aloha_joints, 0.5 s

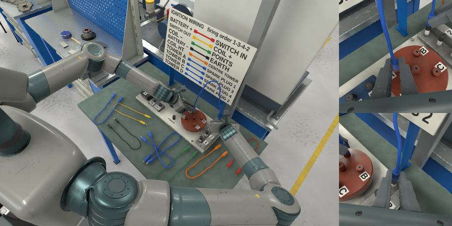R joints 64 60 -91 98 40 -24 42, 724 -328 99, 69 33 -65, 42 -91 -1, 14. L joints 84 3 -117 78 42 -30 66, 727 -174 97, 49 -50 -72, -71 -70 0, 14. Torso joints 853. Base. Camera 31 -410 1005, 53 30 -80, 49 -87 1
[1.458, 0.061, -2.045, 1.367, 0.738, -0.528, 1.148, 0.11, 1.114, 1.043, -1.587, 1.711, 0.706, -0.410, 0.725, 0.11, 0.853, 0.000, 0.000, 0.000]

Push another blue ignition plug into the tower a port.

[1.461, 0.062, -2.046, 1.367, 0.742, -0.527, 1.146, 0.21, 1.115, 1.045, -1.587, 1.714, 0.708, -0.411, 0.725, 0.21, 0.853, 0.000, 0.000, 0.000]
